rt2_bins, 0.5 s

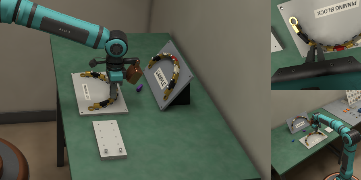R 645 58 47, 0 0 -100, -28 96 0, 10. Camera 738 -1436 1027, 0 84 -54, 99 6 9

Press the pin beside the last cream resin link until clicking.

0 128 128 132 128 128 128 255
